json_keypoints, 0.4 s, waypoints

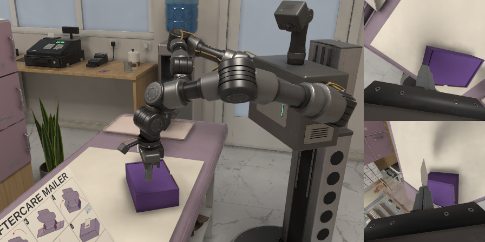R 549 -201 191, 66 25 -71, -75 10 -66, 0. L 637 124 148, 0 -14 -99, -2 -99 14, 0. Base. Camera 852 1138 736, -29 -89 -36, -95 30 1
{"right": {"points": [469.9, -230.7, 276.6, 556.3, -202.1, 197.8, 541.3, -200.1, 184.5]}, "left": {"points": [637.2, 141.1, 266.8, 637.2, 114.4, 149.4, 637.5, 134.2, 146.6]}, "base": [0.0, 0.0, 0.000]}

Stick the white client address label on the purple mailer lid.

{"right": {"points": [527.1, -88.5, 263.5, 607.7, -48.8, 183.3, 592.2, -48.7, 170.3]}, "left": {"points": [637.2, 141.0, 266.9, 637.1, 114.2, 149.5, 637.5, 134.0, 146.7]}}
